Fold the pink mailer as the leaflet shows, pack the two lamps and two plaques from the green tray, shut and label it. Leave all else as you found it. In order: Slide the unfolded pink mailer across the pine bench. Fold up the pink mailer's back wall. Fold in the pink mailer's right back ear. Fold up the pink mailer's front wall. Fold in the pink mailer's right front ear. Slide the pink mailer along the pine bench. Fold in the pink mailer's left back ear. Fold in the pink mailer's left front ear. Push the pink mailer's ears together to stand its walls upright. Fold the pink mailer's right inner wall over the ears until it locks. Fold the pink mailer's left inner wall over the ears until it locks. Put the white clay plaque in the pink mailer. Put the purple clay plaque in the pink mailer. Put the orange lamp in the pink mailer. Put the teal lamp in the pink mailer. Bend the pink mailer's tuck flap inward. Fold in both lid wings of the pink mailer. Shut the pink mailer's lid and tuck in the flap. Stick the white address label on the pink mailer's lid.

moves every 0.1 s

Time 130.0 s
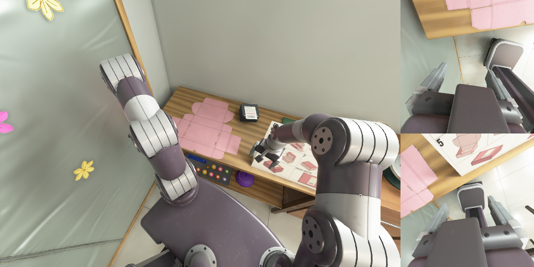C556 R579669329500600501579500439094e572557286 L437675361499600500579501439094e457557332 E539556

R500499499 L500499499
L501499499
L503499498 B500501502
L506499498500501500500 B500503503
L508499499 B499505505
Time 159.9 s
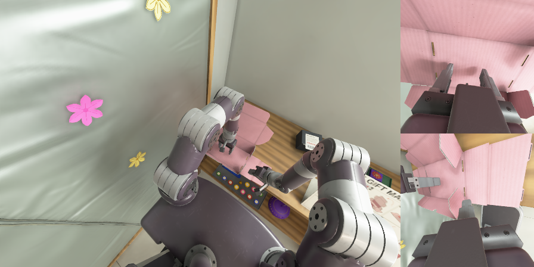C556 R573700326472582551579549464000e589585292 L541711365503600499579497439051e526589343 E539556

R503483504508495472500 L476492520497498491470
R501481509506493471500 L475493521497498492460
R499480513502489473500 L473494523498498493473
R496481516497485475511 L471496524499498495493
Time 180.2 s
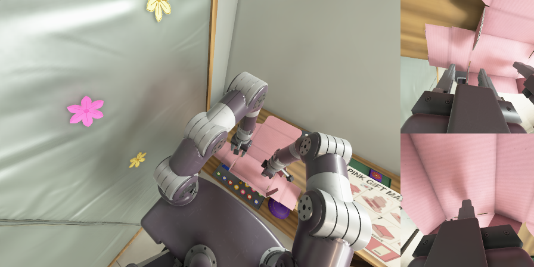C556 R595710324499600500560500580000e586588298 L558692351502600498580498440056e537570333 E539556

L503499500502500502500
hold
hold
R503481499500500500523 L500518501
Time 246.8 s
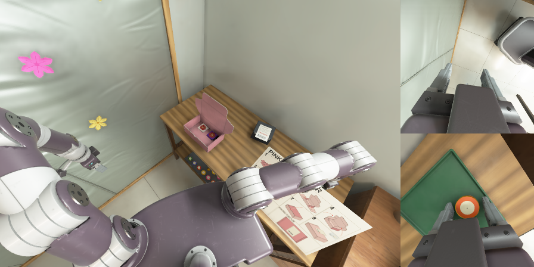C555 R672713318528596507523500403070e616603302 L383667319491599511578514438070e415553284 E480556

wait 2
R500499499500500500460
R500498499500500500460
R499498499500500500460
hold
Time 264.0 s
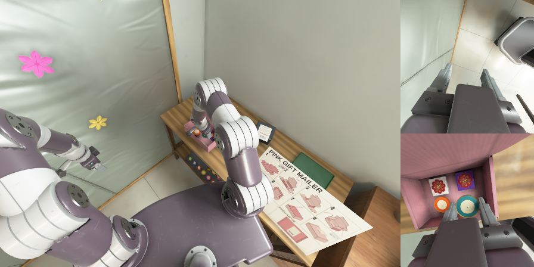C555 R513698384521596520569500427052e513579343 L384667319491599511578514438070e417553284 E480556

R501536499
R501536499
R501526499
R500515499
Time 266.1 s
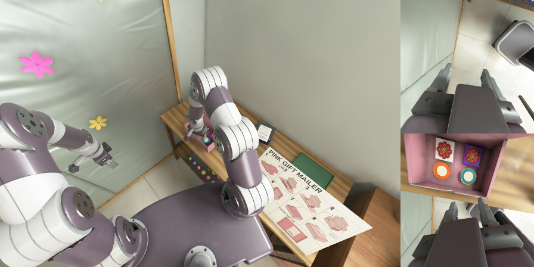C555 R502686371509599511592496461050e510566338 L400662324491599514573516434070e427548283 E480556

R497498495e500499499 L540487510502505499500e521488500
Re501500501 L525491506e510493500
L509496502
hold
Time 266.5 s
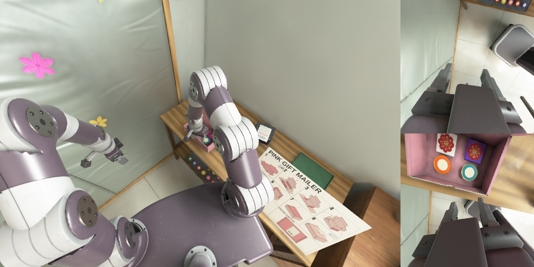C555 R501686370507599509593496464050e510567338 L411659327492598516570517431070e433545282 E480556

hold
hold
hold
B500501498
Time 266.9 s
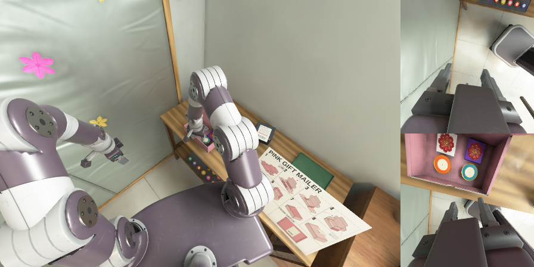C555 R501686370507599509593496464050e510567338 L411659327492598516570517431070e433545282 E480556

B502504492
B505509484
B507515476
B509520467
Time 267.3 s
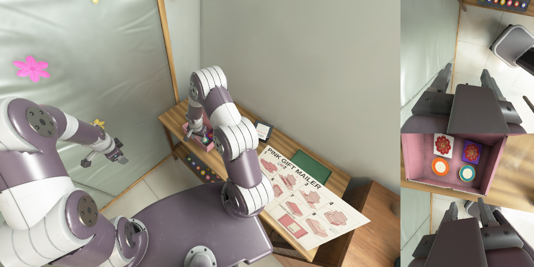C555 R501687370507599509593497464050e509567338 L410659327492598516570517431070e432545283 E480556

B512524459
B514528452
L500500499 B516531445
L500500499 B518534439
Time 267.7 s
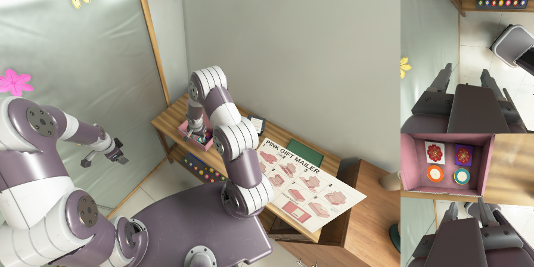C555 R501686370507599509593496464050e510567338 L411659327492598516570517431070e433545283 E480556

B520538434
B521541429
B523543424
B524544422
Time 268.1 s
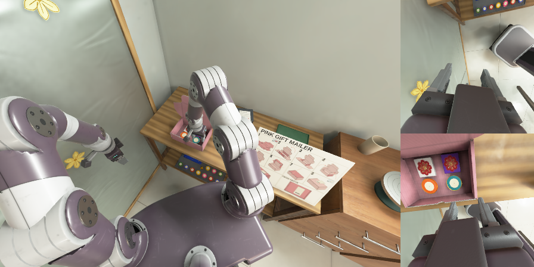C555 R501686371507599510593496464050e510567339 L411660327492598516570517431070e433545283 E480556

B524545420
B525546419
B525546418
B525546419
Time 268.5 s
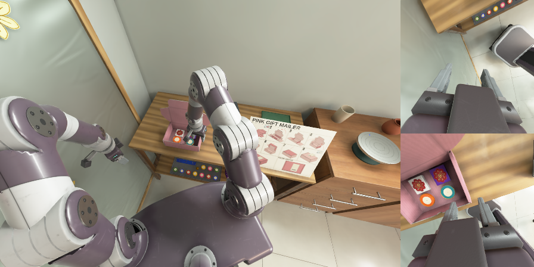C555 R501686371507599509593496464050e510567338 L411660327492598516570517431070e431545285 E480556

B524545420
B524543423
B523542426
B521540430
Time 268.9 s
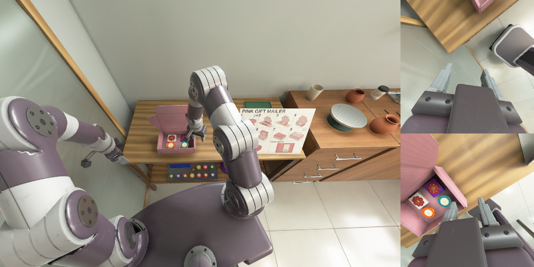C555 R501686370507599510593496464050e510567338 L411660327492598516570517431070e433545283 E480556

B519537435
B517533441
B515530447
B513526454
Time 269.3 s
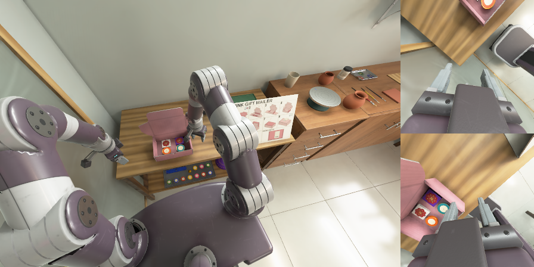C555 R501686370508599509593496464050e511567338 L411660327492598516570516431070e434545283 E480556

B511522461
B509518469
B507513478
B504508487
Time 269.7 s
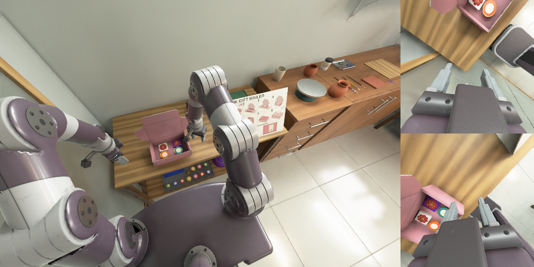C555 R501686370508599509593496464050e511567338 L411660327492598516570516431070e434545282 E480556

B501503494
hold
hold
hold
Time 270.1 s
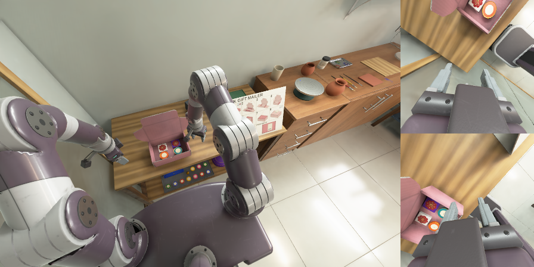C555 R501686370507599510593496464050e510566338 L411659327492598516570517431070e433545282 E480556

hold
hold
hold
hold
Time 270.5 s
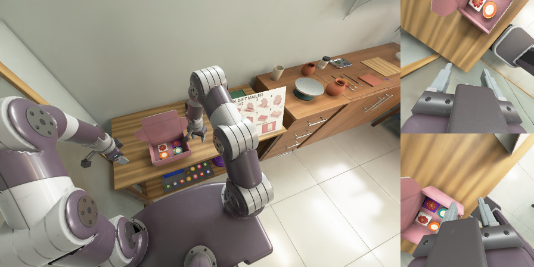C555 R501686370508599509593496464050e510567338 L411660327492598516570517431070e433545282 E480556

R494501498499492501500 L501498516502505502500
R488503497497484501496 L500497533504511504500
R485504498497481501500 L499497539504513504500
R485504498497481501500 L500497539504513504500
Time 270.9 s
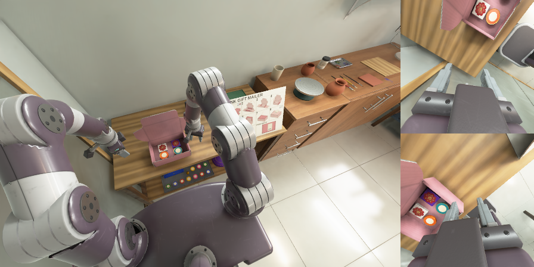C555 R497688370505600507598496483046e508568338 L410659338490597521560522423070e433548287 E480556

R485503497497482502500 L501496539505513504500
R485503497497482502496 L502496539505513504500
R485504497497481501500 L504496539504512504500
R485505497497481501500 L508497538504511503500
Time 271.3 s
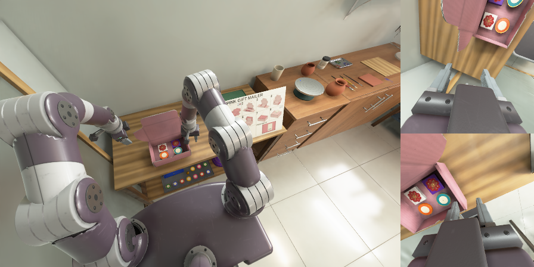C555 R490690369502600504599497511042e505571339 L410658356489595528544530415070e434552294 E480556

R486508497497481502500 L517499532503509502500
R487513497497482502494 L525500527501506500500
R491529498498488501500 L532501521500504498500
R496542498499495501488 L536502516499502497495
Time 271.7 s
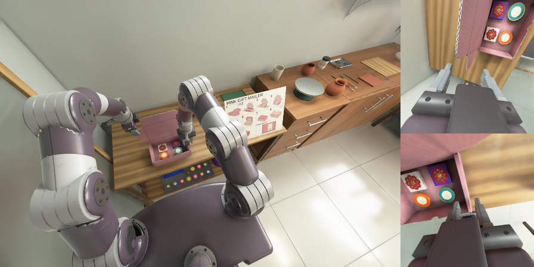C555 R484697368500600500594500535036e501578341 L420658368492595530535531411070e438556300 E480556

R499531499 L537502514499501497500
R501511499501500500488 L537501514500500497495
R501502499 L537501512500501497500
R501501499500500500488 L534502511500501497500
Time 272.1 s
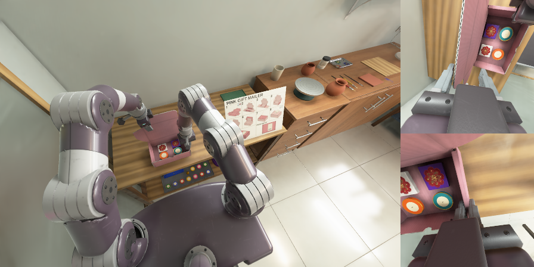C555 R484706367500600500593500536012e500585342 L436659375496596529535528411060e445559304 E480556

R500501499 L521501507
R500502499500500500500 L508500503500500499482
L503499501501500500500
L504499500502500500483
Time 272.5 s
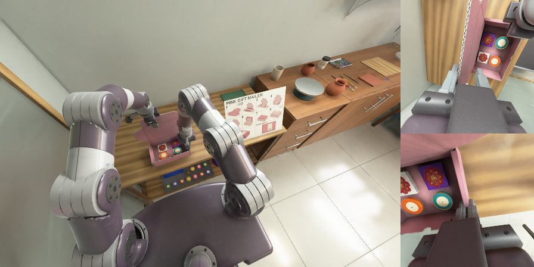C555 R484706368500600500593500537009e499586343 L441660377497596529535528411042e447561306 E480556

L505499501
L505499501502501499482
L504500499504501500500
L503500497508501500500
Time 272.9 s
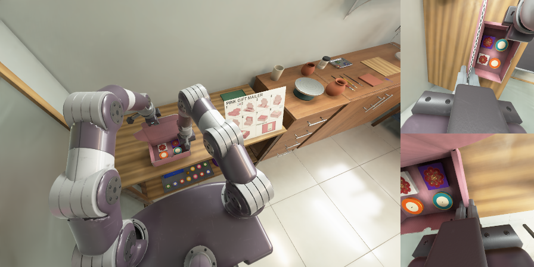C555 R484706368500600500593500536009e499586343 L443660378498595531535530411008e448560306 E480556

L503501495518502501500
L505503494528504502497
L505504493532505503505
L505504494532505504500
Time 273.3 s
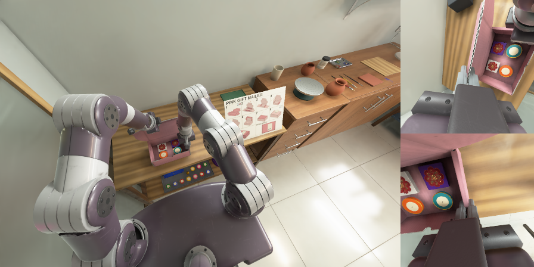C555 R483706368500600500593500536009e499586343 L444660376496581559530557423007e449558300 E480556

L505505495532506505500
L504506496532506506500e501536518
Re499502501 L503506497531505508500e500546523
L502507497531504509500
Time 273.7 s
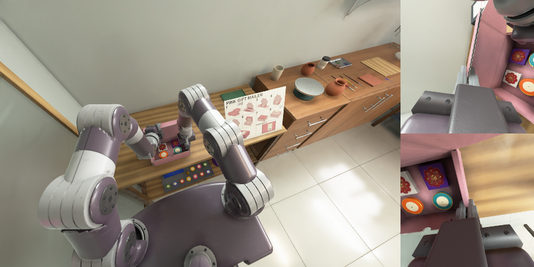C555 R484706368500600500593500535009e499586343 L447662374496540592515591461007e450571306 E480556

L502507497530504510500
R501502498 L502508497529503510500
L501508498529502510500
L501507498527500510500
